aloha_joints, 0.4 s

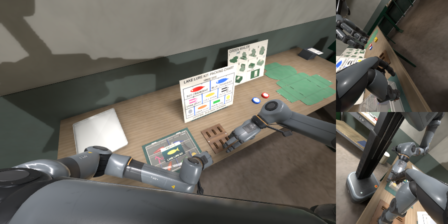R joints 33 84 -66 92 -54 73 59, 376 -300 155, -6 5 -100, -50 86 7, 96, tips 17 -13 122, 29 105 124, 6 107 125, -13 40 66. L joints 27 18 -93 103 -12 -62 47, 299 -147 46, 19 10 -98, -52 85 -2, 24, tips 16 -18 124, 26 -74 125, 6 -44 75, -13 -40 66. Torso joints 803. Base. Head 6 54. Camera 123 7 728, 58 6 -81, 10 -99 0
[0.464, 0.322, -1.623, 1.802, -0.203, -1.088, 0.821, 0.25, 0.016, -0.018, 0.124, 0.026, -0.074, 0.125, 0.006, -0.044, 0.075, -0.013, -0.040, 0.066, 0.581, 1.458, -1.147, 1.613, -0.935, 1.282, 1.035, 1.00, 0.017, -0.013, 0.122, 0.029, 0.105, 0.124, 0.006, 0.107, 0.125, -0.013, 0.040, 0.066, 0.803, 0.000, 0.000, 0.000, 0.105, 0.946]

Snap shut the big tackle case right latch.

[0.463, 0.331, -1.617, 1.779, -0.204, -1.053, 0.823, 0.25, 0.016, -0.018, 0.124, 0.026, -0.074, 0.125, 0.006, -0.044, 0.074, -0.013, -0.040, 0.066, 0.582, 1.457, -1.147, 1.611, -0.935, 1.283, 1.035, 1.00, 0.017, -0.013, 0.122, 0.030, 0.106, 0.123, 0.006, 0.107, 0.125, -0.013, 0.040, 0.066, 0.803, 0.000, 0.000, 0.000, 0.105, 0.946]
